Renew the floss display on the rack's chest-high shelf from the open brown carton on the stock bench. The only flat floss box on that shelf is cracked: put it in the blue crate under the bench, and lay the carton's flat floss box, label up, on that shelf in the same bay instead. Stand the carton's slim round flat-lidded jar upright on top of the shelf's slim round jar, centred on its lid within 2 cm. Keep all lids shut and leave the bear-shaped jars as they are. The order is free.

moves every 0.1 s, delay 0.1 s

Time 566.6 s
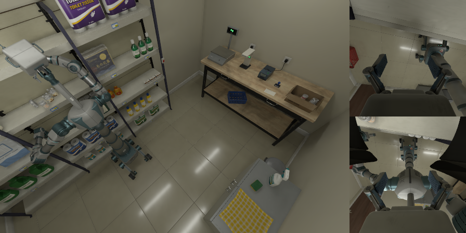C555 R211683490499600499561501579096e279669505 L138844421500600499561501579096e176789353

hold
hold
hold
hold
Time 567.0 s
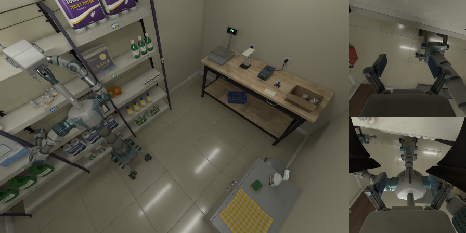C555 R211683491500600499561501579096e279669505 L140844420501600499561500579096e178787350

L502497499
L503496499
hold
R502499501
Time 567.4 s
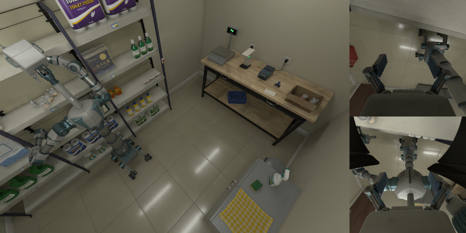C555 R211683491499600499561501579096e279669505 L140844419501600499561500579096e178787350

hold
hold
B499501499
B494507493
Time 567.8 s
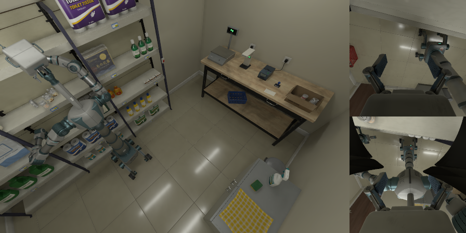C555 R211683491500600499561501579096e279669505 L140844419501600499561500579096e178787350

B486518482
B477531471
B471540463
B468543459
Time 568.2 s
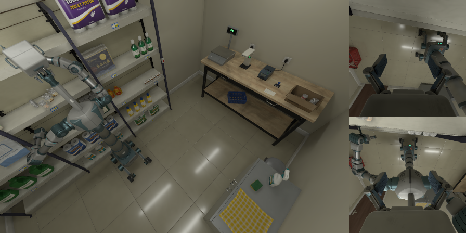C555 R215683487499600498566502575096e282669495 L140843419500600498566501575096e173786345

B469541460
B474534467
B482523477
B491509489
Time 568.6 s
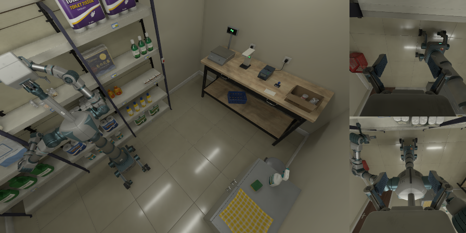C555 R216683465500600500574500567096e286669472 L135844408501600500574499568096e161786336

hold
hold
hold
hold
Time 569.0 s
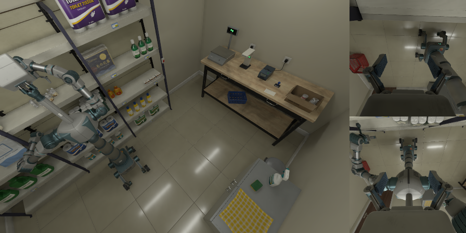C555 R218683470499600499575501566096e291669471 L136844411501600499574500567096e160788336

hold
hold
hold
hold
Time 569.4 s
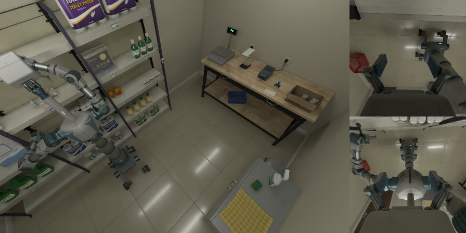C555 R219683469499600499575501567096e288669470 L136843411501600499574500567096e160787335

hold
R519509522501500501500e520500524 L507481507501500501500 B500500500
R535519542502500502500e538502547 L513465513502500503500
R542522551502500503500 L515458516502500503500
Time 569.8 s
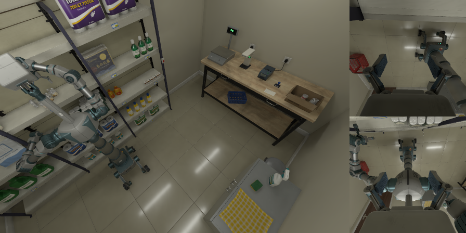C555 R220687472499600501575500566096e291669473 L135840411500600501574499567096e159786335

R540522551502500503500 L514459515502500502500
R537523548502500502500e535514538 L512460514502500502500
R533523543502500501500e532518537 L510461512503500502500
R529526539502500501500e531518531 L509462511503500502500e490488508
